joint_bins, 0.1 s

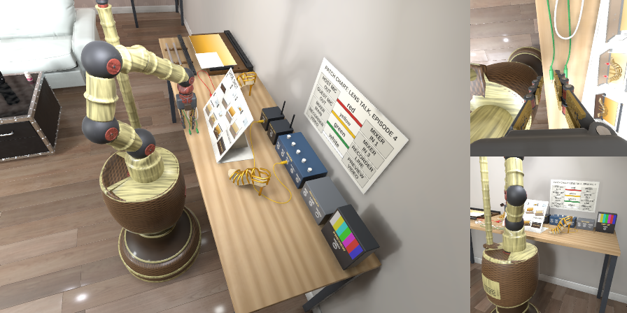R joints -51 -35 45 118 0 52 130, 218 237 923, -1 0 -100, 98 20 0, 26. Torso joints 96. Base. Camera 300 -793 1854, 12 65 -75, 99 -9 8

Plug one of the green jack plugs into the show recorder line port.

129 132 130 126 129 125 124 43 128 128 128 128
